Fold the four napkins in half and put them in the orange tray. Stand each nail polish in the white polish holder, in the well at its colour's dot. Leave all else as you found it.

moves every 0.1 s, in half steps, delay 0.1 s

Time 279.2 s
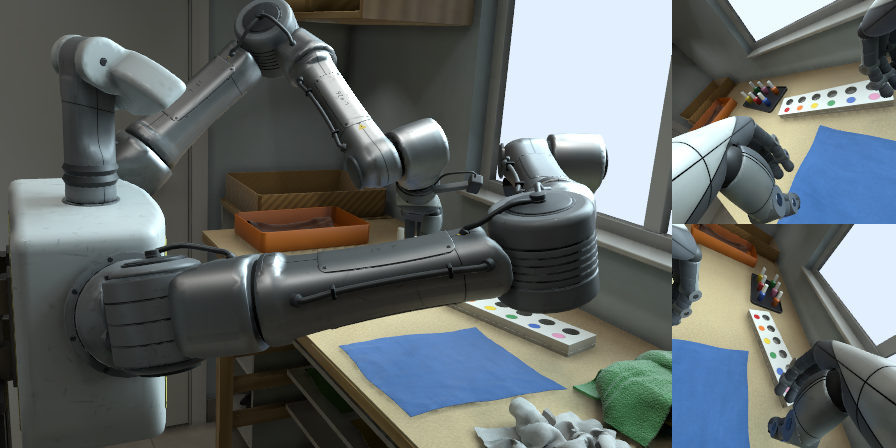C515 R586591521499600493521507598026t515530634i525572635m506572635r489572631e550547420 L540590530499600493478493403026t515470634i525428636m506428635r489428632e471502561

hold
hold
hold
hold
hold
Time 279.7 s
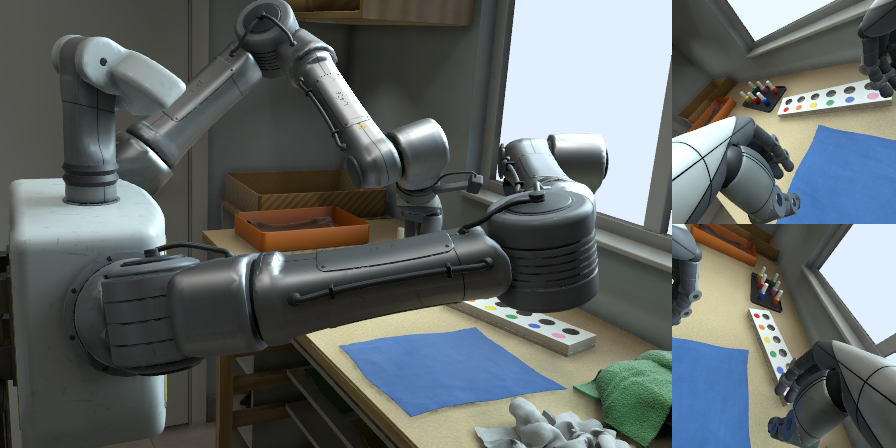C515 R586591521499600493521507597026t515530634i525572635m506572635r489572631e550547418 L540590530499600493478493403026t515470634i525428636m506428635r489428632e471502560

hold
R494498498500504500500t500499500i500501500m500501500r500501500 L498498504500504500500m500499500r500499500
R488498492502510500500t500498500i500502500m500502500r500503500 L498498504502510500500t500501500i500499500
R482498488502516498500t500497500i500503500m500503500r500503500 L498500508502516498500t500503500i500497500m500497500r500497500
R480498484502520498500m500502500 L498500510502520498500t500501500i500499500m500499500r500499500
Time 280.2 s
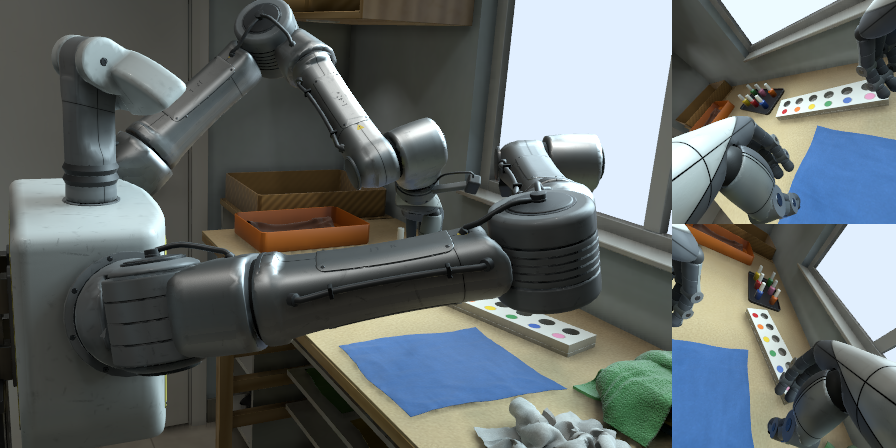C515 R584591520499600494527506596029t515528634i525574635m506574635r489574631e550546415 L540590531499600494472494404028t515471634i525427636m506427635r489427632e470502561

R476500484502522498500t499496500i500504500m500504500r500504500 L498502512502522498500t499504500i500496500m500496500r500496500
R474504482504524498500t500498500i500501500m500502500r500502500 L498502514502524498500t500501500i500499500m500499500r500499500
R472504480504526498500t499495500i500504500m500504500r500505500 L498504514504526498500t499504500i500496500m500496500r500496500
R472504478504528500500t500498500i500501500m500501500r500501500 L498504516504528498500t500501500i499500500m500499500r500500499
R472504480502528500500t499496500i500505500m500504500r500504500 L498506514504528498500t499504500i500497500m500497500r500496500
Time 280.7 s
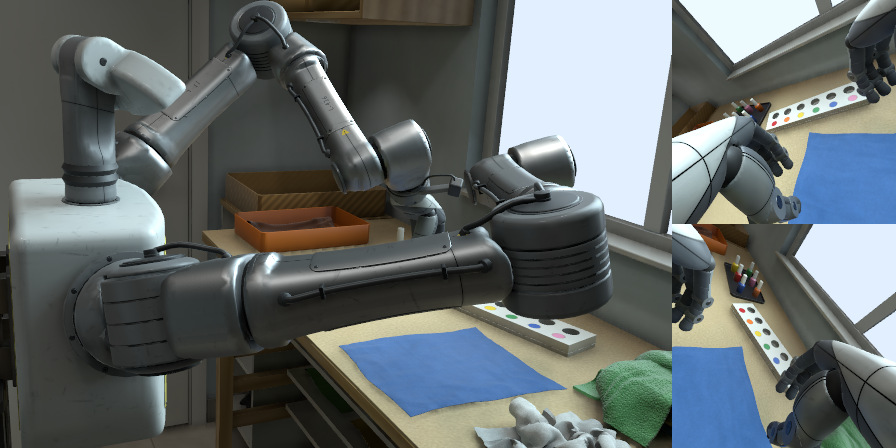C515 R579592516499600497546503589038t514524634i525578635m506578635r489579631e549545408 L540591534499600497454497411035t514475634i525424636m506423635r489423632e468503567

R470506480502526498500t500499500i500501500m500501500r500501500 L498506514502526498500t500501500i500500499m500500499r500499500
R472508480502526498500t499496500i500504500m500505500r500504500 L498508516502526498500t499504500i500496500m500497500r500496500
R472510480504526498500t500499500i500501500m500501500r500501500e496496484 L498508516502526498500t500500499i500499500m500499500r500500499e488512530
R472512480502526500500t499496500i500504500m500504500r500504500 L500512516502526498500t499503499i500496500m500496500r500497500e488514530
R470514478500528500500t499496500i500504500m500504500r500504500 L500516516500526498500t499506500i500494500m500494500r500494500e488518534
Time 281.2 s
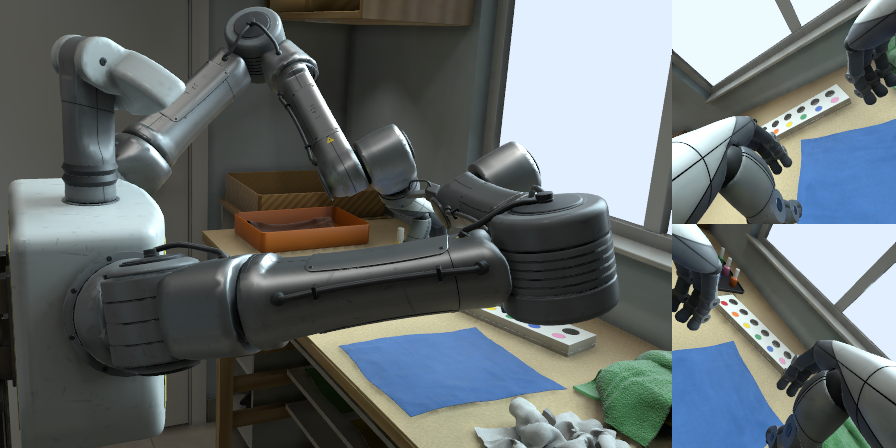C515 R572594511501600500566500575045t514520634i525581635m506582635r489582631e547544402 L540594538500600500434500425040t514477634i525421636m506421635r489421631e464505575

R466522476500528500500 L498524518500528500500i500494500m500494500
R464530476500526500500 L498530520500528500500
R466538476498526500500 L500536520500526500500r500498500
R468542476498528500500 L500540518498526498500
R472544480500528500500 L498544516498526498500
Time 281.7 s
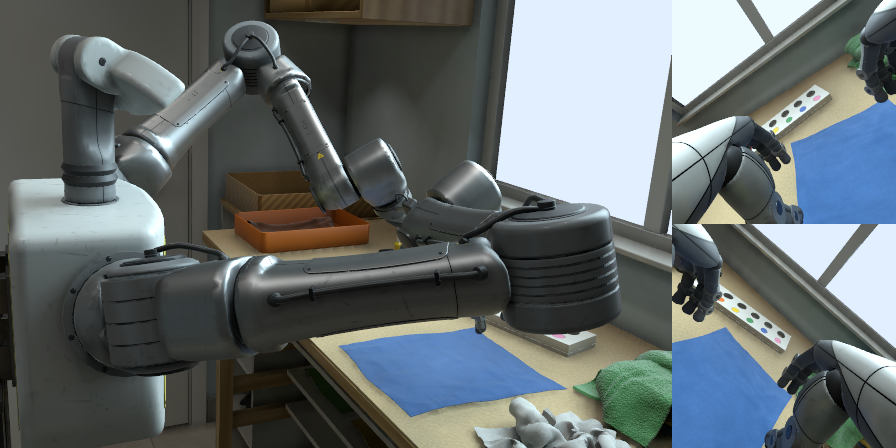C515 R563602504501600500584499555053t513516634i525585635m506586635r489586631e548547400 L541602543500600500416500445053t513484634i525415635m506415635r489414631e461513586

R476546484500526502500 L498548512500526500500
R484546490498520502500 L500546508500522500500e506536524
R492548494498516500500 L500546504500518500500e510534518
R496548498 L498548500e516536514
R496550500 L496550500e520538510
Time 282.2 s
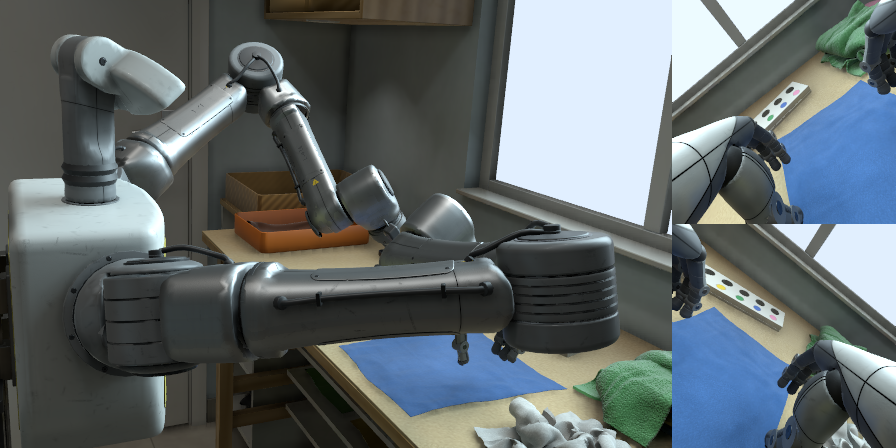C515 R560615501500600500592500540053t513516634i525585635m506586635r489586631e550554403 L541615545499600500408500460053t513484634i525415635m506415635r489414631e462522592

R498546500500500502500 L498544498e520534506
R498538498 L500538500e518530506
R498528498 L498530500e514526506
R498520500 L498520500e510518504
L498510498e506512502
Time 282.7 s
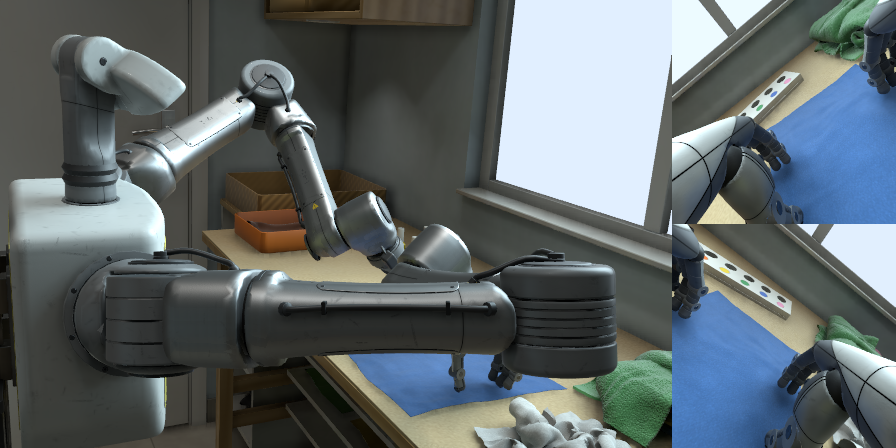C515 R560625501499600500592501540053t513516634i525585635m506586635r489586631e551560403 L541625545500600500408500460053t513484634i525415635m506415635r489414631e466529593

R498502500 Le504504500
hold
L498498500
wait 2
R500498498
hold
